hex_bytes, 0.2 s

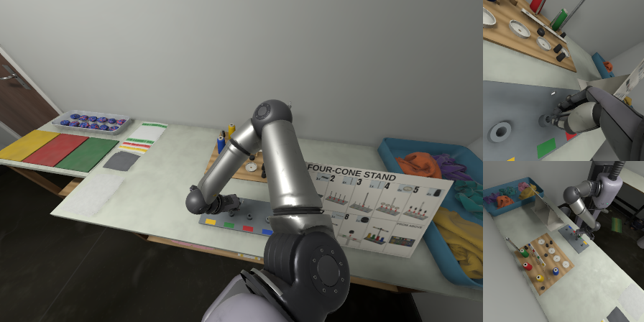R -41 592 274, 1 100 1, 87 -1 49, 1, tips 13 30 105, 20 44 105, 5 45 105, -9 34 52. Base. Head -45 49. Camera 654, 0 75 66, 100 0 0

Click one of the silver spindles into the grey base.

7FF804789800800800FFB800800800800800800800800800800800800800800800800800
